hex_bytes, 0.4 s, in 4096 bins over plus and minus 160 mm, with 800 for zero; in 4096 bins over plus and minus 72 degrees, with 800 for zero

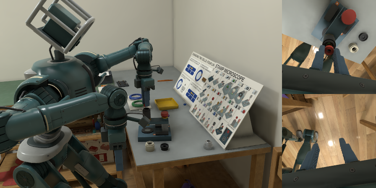R -92 467 716, -1 100 -1, 12 0 -99, 47. L -2 450 1149, 0 100 0, 35 0 -93, 21. Base. Camera 616, -2 33 94, 100 5 0

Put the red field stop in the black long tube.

80080080080080080091E80280983B800800800D77800800800
